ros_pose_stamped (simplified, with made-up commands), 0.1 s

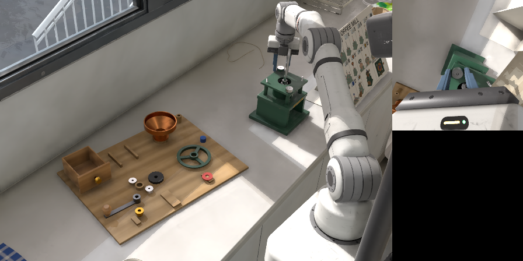R 608 -476 181, -3 1 -100, -84 -54 2, 33. Base. Camera -281 953 1233, 52 -57 -64, -73 -69 2
pose: {position: {x: 0.6078, y: -0.4761, z: 0.1805}, orientation: {x: 0.878, y: -0.477, z: -0.016, w: 0.001}}
gripper: {position: 0.0328}
base: {forward: 0.0000, left: 0.0000, turn_left: 0.000}

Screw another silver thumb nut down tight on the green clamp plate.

pose: {position: {x: 0.6070, y: -0.4756, z: 0.1801}, orientation: {x: 0.891, y: -0.455, z: -0.013, w: -0.002}}
gripper: {position: 0.0000}
base: {forward: -0.0002, left: 0.0000, turn_left: 0.000}
